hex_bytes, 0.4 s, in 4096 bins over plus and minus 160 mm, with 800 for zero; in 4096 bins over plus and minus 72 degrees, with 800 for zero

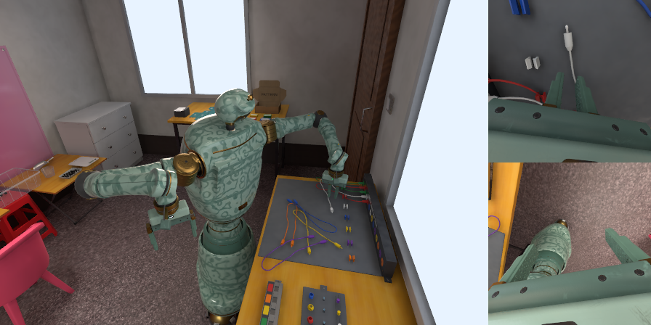R -245 601 615, 0 100 1, -91 1 -41, 110. L 399 802 1082, 0 100 1, -87 -1 49, 20. Base. Camera 860, -2 48 88, 100 5 0

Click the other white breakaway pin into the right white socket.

800800800800800800000A1D77A81A7FE804600C3A800800800
